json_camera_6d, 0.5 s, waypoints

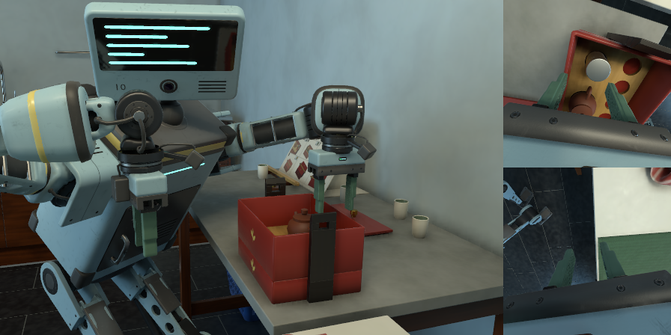R -170 121 765, 0 98 21, 46 19 -87, 41. L 177 81 1021, -1 98 22, -94 7 -33, 61. Base. Camera 479, 1 -98 -22
{"right": {"position": [-0.170, 0.121, 0.765], "rotation": [0.890, -0.101, 0.444, 0.456, 0.189, -0.870], "gripper": 0.041}, "left": {"position": [0.177, 0.081, 1.021], "rotation": [0.339, 0.209, -0.917, -0.941, 0.067, -0.332], "gripper": 0.061}, "base": [0.000, 0.000, 0.000]}

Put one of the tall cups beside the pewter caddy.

{"right": {"position": [-0.169, 0.121, 0.765], "rotation": [0.890, -0.101, 0.444, 0.456, 0.189, -0.870], "gripper": 0.041}, "left": {"position": [0.317, 0.053, 1.136], "rotation": [0.670, 0.169, -0.723, -0.742, 0.140, -0.655], "gripper": 0.066}, "base": [0.000, 0.000, 0.000]}
